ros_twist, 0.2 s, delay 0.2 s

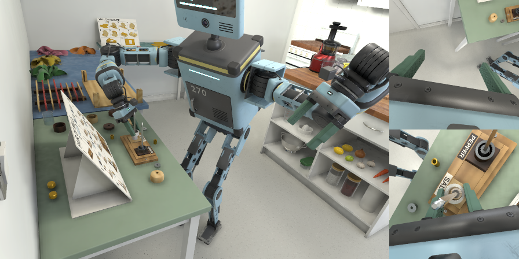R 430 -161 66, -18 46 -87, 94 35 -1, 37. L 497 527 390, 33 -39 -86, -76 -65 0, 110. Base. Camera 1127 622 678, -73 -48 -49, -60 80 11

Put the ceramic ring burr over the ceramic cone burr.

right_twist: {linear: {x: 0.001, y: -0.002, z: -0.047}, angular: {x: 0.00, y: 0.00, z: 0.00}}
right_gripper: {position: 0.000}
left_twist: {linear: {x: 0.000, y: 0.000, z: 0.000}, angular: {x: 0.00, y: 0.00, z: 0.00}}
left_gripper: {position: 0.110}
cmd_vel: {linear: {x: 0.000, y: 0.000}, angular: {z: 0.00}}
